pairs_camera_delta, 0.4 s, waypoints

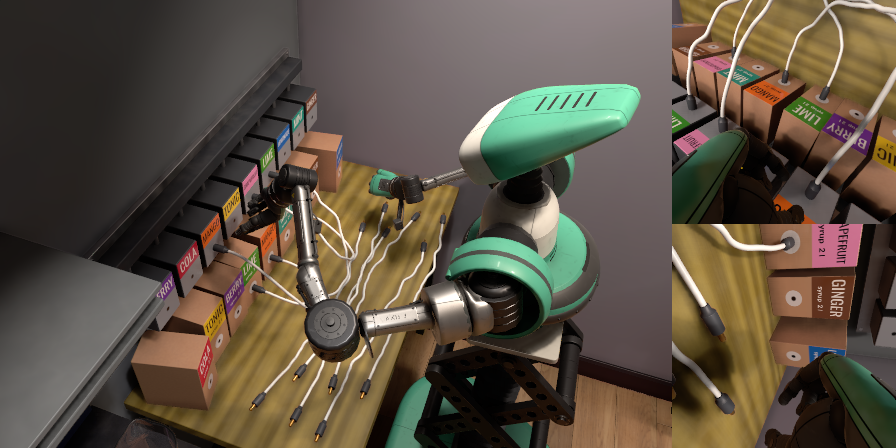R 152 -97 1826, 26 3 97, -94 -23 26, 15, tips 15 26 124, 15 69 125, 7 43 74, -10 41 66, -21 39 59. L -208 16 1373, -83 51 21, -22 4 -97, 16, tips 15 -25 124, 15 -69 125, 7 -44 74, -9 -40 66, -21 -39 59. Base. Camera 1264, 0 -73 -68

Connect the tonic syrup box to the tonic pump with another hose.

R: position x=-22 y=+18 z=+3 rotation rx=+0.2 ry=-0.5 rz=-0.3 grip=-1 thumb thumb_x=+0 thumb_y=+0 thumb_z=+0 index index_x=+0 index_y=-1 index_z=+0 middle middle_x=+0 middle_y=+0 middle_z=+0 ring ring_x=+0 ring_y=+0 ring_z=-1 little little_x=-1 little_y=+0 little_z=+0 | L: position x=+10 y=+19 z=-64 rotation rx=+10.0 ry=-9.6 rz=-11.2 grip=-1 thumb thumb_x=+0 thumb_y=+0 thumb_z=+0 index index_x=+0 index_y=-1 index_z=-1 middle middle_x=+0 middle_y=+0 middle_z=+0 ring ring_x=+0 ring_y=+0 ring_z=+0 little little_x=+0 little_y=+0 little_z=+0 | base forward=+0 left=+0 turn_left=+0.0
